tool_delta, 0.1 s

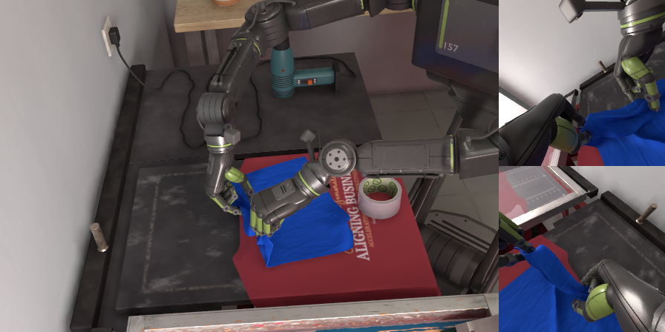R -85 897 880, 58 81 -10, -74 48 -48, 10, tips 15 29 124, 16 64 125, 6 44 74, -10 40 65, -21 39 57. L -46 851 757, -26 96 -8, 93 27 25, 0, tips 16 -33 124, 18 -51 126, 7 -45 63, -10 -43 56, -22 -42 51. Camera 946, -6 66 74, 100 8 0

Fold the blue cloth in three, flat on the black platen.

R501499497510503506507t500495500i500505500m500500500r500500501l500500502 L500500500500500500499t500485495i502517493m500500500r500500500l500500500
